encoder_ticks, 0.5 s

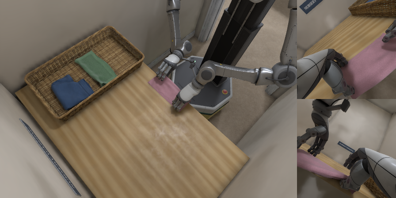R joints 20 17 -76 63 -88 -57 136, 547 33 26, 75 24 -61, 60 12 79, 43, tips 14 20 134, 25 79 135, 6 80 135, -11 80 132. L joints 18 37 -55 100 4 -64 69, 552 200 19, -6 -2 -100, -100 -6 6, 76, tips 11 -5 134, 25 -97 135, 6 -97 135, -12 -97 131. Torso joints 892. Base. Camera 1070 496 1089, -31 -34 -89, -80 60 6
2279,2236,1184,2770,1051,1400,3599,43,14,20,134,25,79,135,6,80,135,-11,80,132,2248,2464,1420,3190,2097,1322,2829,76,11,-5,134,25,-97,135,6,-97,135,-12,-97,131,892,0,0,2048

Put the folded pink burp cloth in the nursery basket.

2275,2234,1181,2764,1046,1396,3605,29,15,27,134,25,71,135,6,70,135,-11,68,132,2249,2464,1419,3188,2101,1322,2827,76,11,-4,134,25,-97,135,7,-97,135,-12,-97,131,892,0,0,2048
